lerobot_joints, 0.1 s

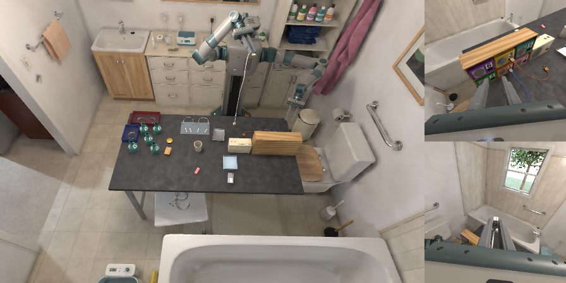R joints 116 20 -43 96 -113 99 44, 606 -37 771, 83 41 -38, 45 -90 0, 17. L joints 99 74 -103 119 -115 42 33, 657 355 215, 68 -29 -68, -40 -92 0, 38. Torso joints 695. Base. Camera 1900 -315 1592, -59 3 -81, 0 100 4
{"right_j1.pos": 116.3, "right_j2.pos": 19.6, "right_j3.pos": -42.7, "right_j4.pos": 95.6, "right_j5.pos": -113.5, "right_j6.pos": 99.4, "right_j7.pos": 44.2, "right_grip.pos": 13, "left_j1.pos": 98.8, "left_j2.pos": 73.9, "left_j3.pos": -103.4, "left_j4.pos": 119.1, "left_j5.pos": -114.6, "left_j6.pos": 41.7, "left_j7.pos": 33.3, "left_grip.pos": 30, "t1.pos": 695.1, "forward.pos": 0.0, "left.pos": 0.0, "turn_left.pos": 0.0}

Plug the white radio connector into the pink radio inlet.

{"right_j1.pos": 115.0, "right_j2.pos": 18.1, "right_j3.pos": -46.3, "right_j4.pos": 100.2, "right_j5.pos": -114.9, "right_j6.pos": 98.9, "right_j7.pos": 50.3, "right_grip.pos": 0, "left_j1.pos": 102.3, "left_j2.pos": 80.2, "left_j3.pos": -105.6, "left_j4.pos": 112.8, "left_j5.pos": -89.7, "left_j6.pos": 37.6, "left_j7.pos": 0.2, "left_grip.pos": 30, "t1.pos": 695.7, "forward.pos": 0.2, "left.pos": 0.0, "turn_left.pos": 0.0}
